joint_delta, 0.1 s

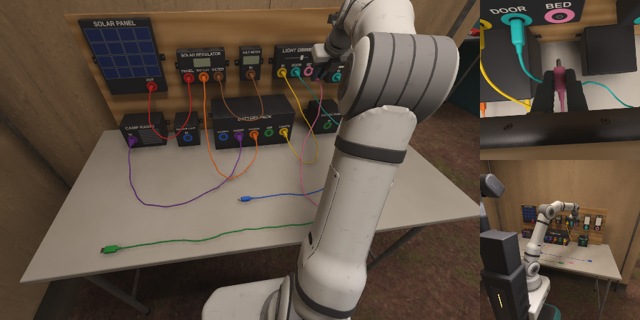R joints 24 20 73 13 60 -28, 669 -224 264, 49 0 -87, 0 -100 0, 13. Torso joints 274. Base. Head -8 44. Camera 5 138 550, 71 -10 -70, -14 -99 0

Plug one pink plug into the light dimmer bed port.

R494536449495514511487 B500500500
